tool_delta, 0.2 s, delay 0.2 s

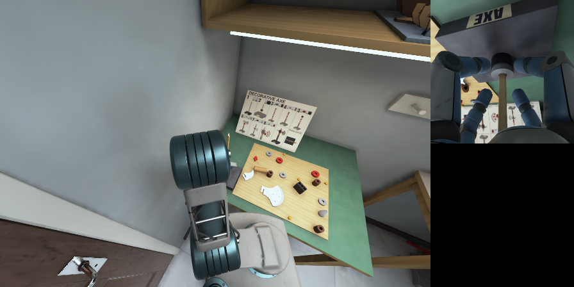R 50 684 396, 32 88 35, -10 -33 94, 53, tips 0 -36 157, 37 0 157, 0 36 157, -36 0 157. Base. Camera 769, 0 77 64, 100 0 0

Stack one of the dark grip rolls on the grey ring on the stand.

R511478452503500494493t500503500i495500500m500496500r504500500 B500500500
